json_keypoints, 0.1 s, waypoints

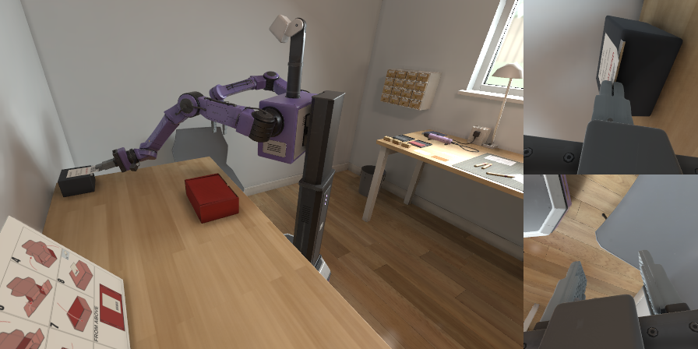R 498 -43 128, 0 0 -100, 100 9 0, 60. L 689 550 83, 52 83 -20, -11 -17 -98, 0. Base. Camera -397 1079 579, 43 -78 -45, -87 -49 3
{"right": {"points": [498.2, -42.9, 248.2, 458.7, -46.6, 128.2, 538.1, -39.0, 128.3]}, "left": {"points": [625.9, 450.3, 106.9, 687.6, 547.9, 72.8, 689.7, 551.4, 92.5]}, "base": [0.0, 0.0, 0.000]}

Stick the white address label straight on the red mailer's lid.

{"right": {"points": [498.9, -42.0, 247.4, 459.4, -45.9, 127.4, 538.7, -37.8, 127.5]}, "left": {"points": [625.8, 450.1, 104.1, 687.3, 547.3, 68.7, 689.5, 551.0, 88.3]}}
